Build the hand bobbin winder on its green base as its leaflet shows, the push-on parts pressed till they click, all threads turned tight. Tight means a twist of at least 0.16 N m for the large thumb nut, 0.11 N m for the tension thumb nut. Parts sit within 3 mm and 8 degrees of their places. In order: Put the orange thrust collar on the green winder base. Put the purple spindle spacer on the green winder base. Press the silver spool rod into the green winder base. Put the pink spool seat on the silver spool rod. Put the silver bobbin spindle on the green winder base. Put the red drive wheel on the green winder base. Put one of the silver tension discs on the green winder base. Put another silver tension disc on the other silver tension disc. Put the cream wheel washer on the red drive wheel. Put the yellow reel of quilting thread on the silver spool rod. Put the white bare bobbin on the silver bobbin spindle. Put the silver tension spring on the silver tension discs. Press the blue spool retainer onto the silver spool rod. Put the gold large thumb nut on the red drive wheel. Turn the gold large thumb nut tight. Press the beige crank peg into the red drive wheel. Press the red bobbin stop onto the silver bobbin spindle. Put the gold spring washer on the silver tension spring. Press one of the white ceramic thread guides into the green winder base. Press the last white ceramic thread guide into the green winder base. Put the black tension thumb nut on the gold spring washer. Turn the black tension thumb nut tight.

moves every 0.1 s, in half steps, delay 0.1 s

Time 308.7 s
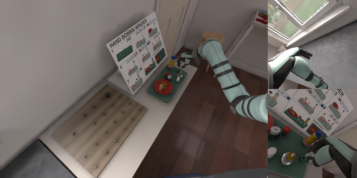C553 R576636395500600500438500579009t513528604i520550605m506550604e618617315 L472573170500600500600500507081t513510603i518411604m503410605e531590186

hold
R501498497
hold
hold
R501496497
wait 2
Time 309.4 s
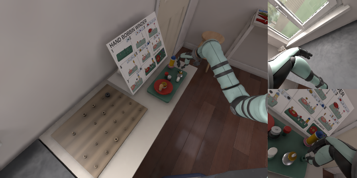C553 R575637395500600500438500579009t513528604i520550605m506550604e618618315 L472573170500600500600500507081t513510603i518411604m503410605e531590186

R502502496501500502500t500509497m499496499
R502504496504500502500
R502504496
R502506496
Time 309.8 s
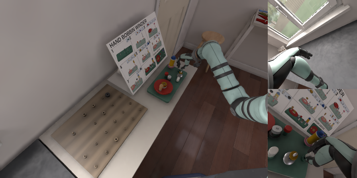C553 R575638394499600502438498579009t513529604i520550605m505550605e618618314 L472573170500600500600500507081t513510603i518411604m503410605e531590186

R503508498501498502500
R502506499
hold
hold
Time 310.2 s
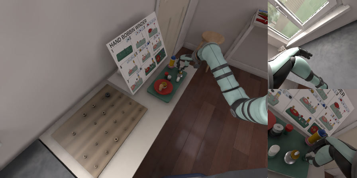C553 R575639394498600502437497578009t513529604i520550605m505550605e618619313 L472573170500600500600500507081t513510603i518411604m503410605e531590186

R502502499
hold
hold
R502494499
R502488499
